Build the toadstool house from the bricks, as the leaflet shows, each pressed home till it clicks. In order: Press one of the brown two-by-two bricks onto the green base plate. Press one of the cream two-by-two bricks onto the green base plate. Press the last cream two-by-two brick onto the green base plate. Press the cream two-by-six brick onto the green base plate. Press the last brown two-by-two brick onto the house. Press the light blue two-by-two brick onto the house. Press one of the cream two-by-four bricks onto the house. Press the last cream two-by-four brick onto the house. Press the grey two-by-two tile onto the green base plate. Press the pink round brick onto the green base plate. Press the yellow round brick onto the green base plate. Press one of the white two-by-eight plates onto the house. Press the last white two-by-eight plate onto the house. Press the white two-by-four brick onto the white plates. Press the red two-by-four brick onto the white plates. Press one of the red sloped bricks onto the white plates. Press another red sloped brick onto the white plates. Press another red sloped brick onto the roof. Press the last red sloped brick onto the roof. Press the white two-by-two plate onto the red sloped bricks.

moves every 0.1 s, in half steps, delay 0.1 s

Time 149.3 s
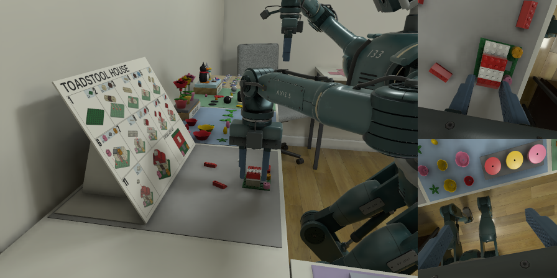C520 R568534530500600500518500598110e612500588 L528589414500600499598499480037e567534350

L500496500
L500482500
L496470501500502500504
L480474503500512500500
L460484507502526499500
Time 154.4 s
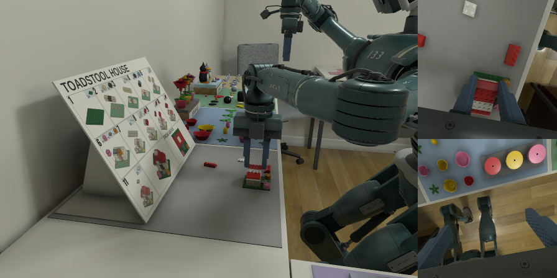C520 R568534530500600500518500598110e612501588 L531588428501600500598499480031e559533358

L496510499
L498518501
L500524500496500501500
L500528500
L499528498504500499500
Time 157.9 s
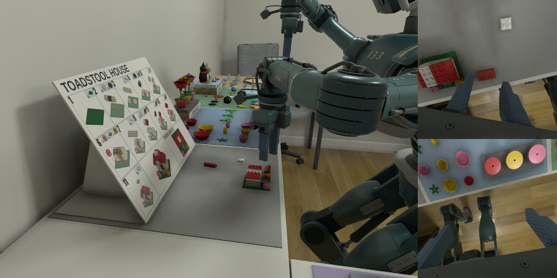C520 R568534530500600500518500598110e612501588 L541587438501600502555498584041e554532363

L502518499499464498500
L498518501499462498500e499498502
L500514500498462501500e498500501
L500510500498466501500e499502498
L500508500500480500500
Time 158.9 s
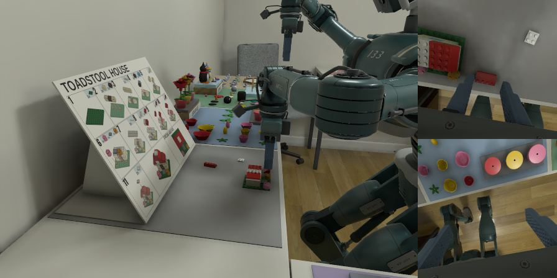C520 R568534530500600500518500598110e612500588 L541591438501600501520499598041e554533363

L497518497
L500520500
L500514500
hold
hold
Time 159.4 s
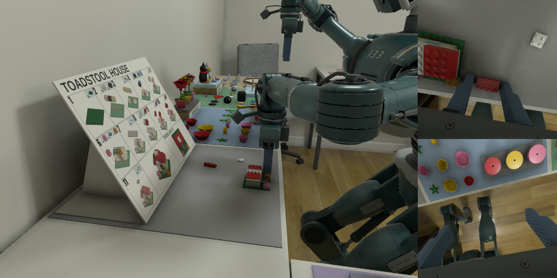C520 R568534530500600500518500598110e612500588 L541595437501600501520499598041e554535363

L500500500500502500460
hold
hold
hold
L500496500
L500480500
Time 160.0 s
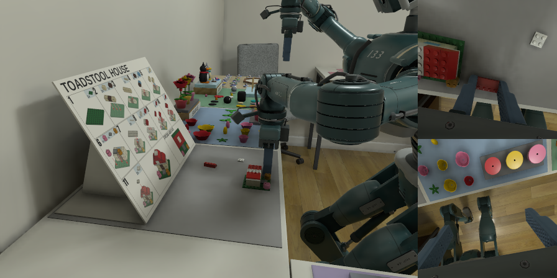C520 R568534530500600500518500598110e612500588 L541595437501600501521499598031e554535363

L500464500500496500500
L500466500500484500500
L500476500500470500500
L498480501500462500500
L498478501500462500500
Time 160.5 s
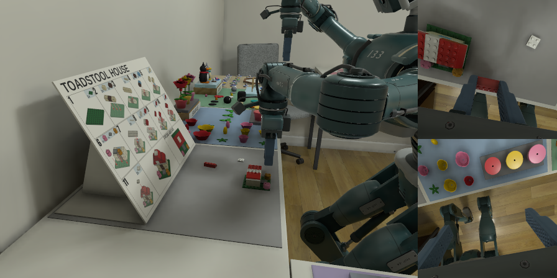C520 R568534530500600500518500598110e612500588 L541588437501600501509499600031e555532363

L496482495500464500500
L495488489500462500500
L491494484500462500500
L488498480499462498500e510492491
L486500481499464498500
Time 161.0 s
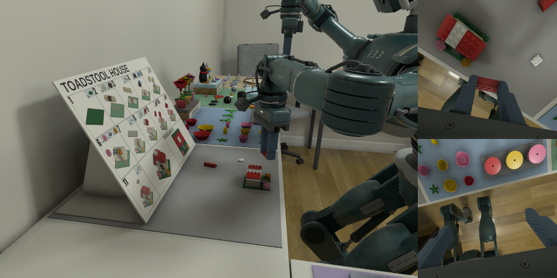C520 R568534530500600500518500598110e612500588 L539584434501600501470499595031e557530360

L486500481498464501500
L488502478498462501500
L488502478500462500500
L488500478500464500500
L486500481500462500500
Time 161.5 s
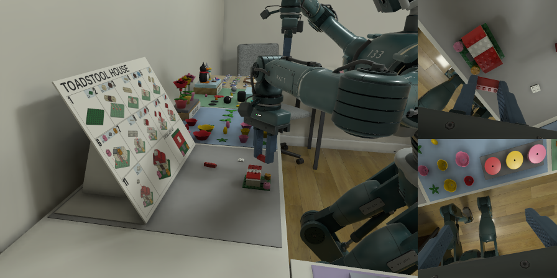C520 R568534530500600500518500598110e612500588 L535584429501600501438500579031e560530357

L486500481500462500500
L488500478500464500500
L488500478500464500500
L488500480498462501500
L488502480498462501500
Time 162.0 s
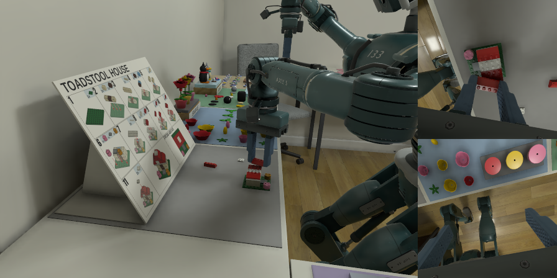C520 R568534530500600500518500598110e612500588 L532584424501600501417500555031e562531354

L486502481500462500500
L489504482500464500500e509494493
L492504488500466500500
L496502495500478500500
hold
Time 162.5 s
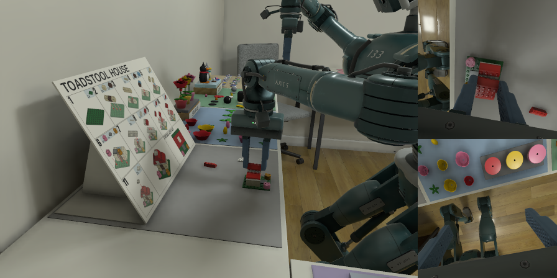C520 R568534530500600500518500598110e612500588 L529585419500600501403500523031e565531352

L500500500
hold
hold
L500502500502500499500
L499504502504500501500
L499506502
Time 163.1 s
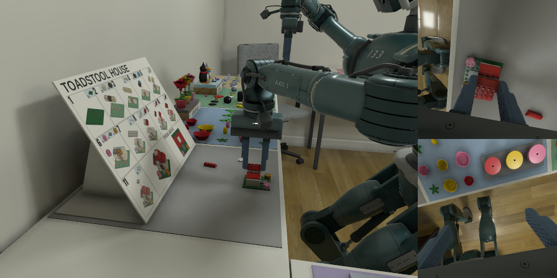C520 R568534530500600500518500598110e612500588 L529585419501600502402500520031e565531352

L500506500502500499500
L504504499
L505504496
L501504498
L498504499
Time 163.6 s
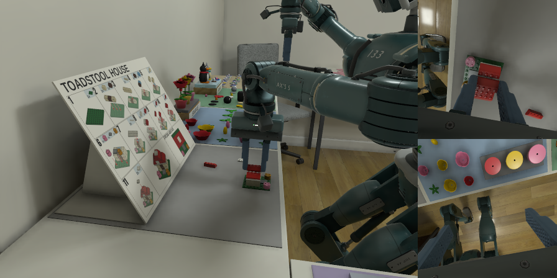C520 R568534530500600500518500598110e612500588 L529586419500600504402499520031e566531351

L499504498
L503504497
L501504498
L496504501
L496510501
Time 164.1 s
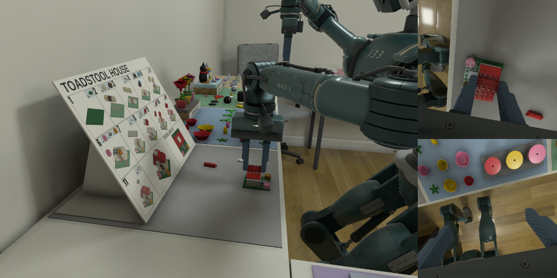C520 R568534530500600500518500598110e612500588 L529586419500600504402500520031e566531351

L498518501
L498524501498500501500
L498528501496500501500
L498528501502500499500
L498526501510500497500
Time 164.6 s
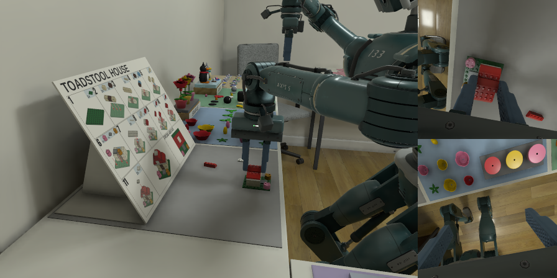C520 R568534530499600500518500598110e612500588 L529586419499600502402499520031e566532351

L498526501509498495500
hold
L498528501503500497500
hold
hold
